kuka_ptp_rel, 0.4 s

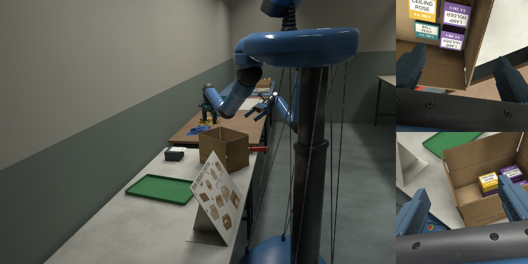R joints 22 -3 122 70 -111 111, 410 -137 328, 18 87 -45, 98 -19 2, 94. L joints -19 43 68 0 -110 -71, 638 27 296, 3 -1 -100, 100 1 3, 94. Torso joints 769. Base. Camera -904 1242 850, 77 -56 -30, -60 -80 -7

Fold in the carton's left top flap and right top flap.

R: PTP_REL {A1 -5.50, A2 -1.25, A3 2.80, A4 -6.88, A5 -0.12, A6 -9.58}
L: PTP_REL {A1 0.20, A2 -0.66, A3 0.64, A4 0.07, A5 0.16, A6 -0.18}
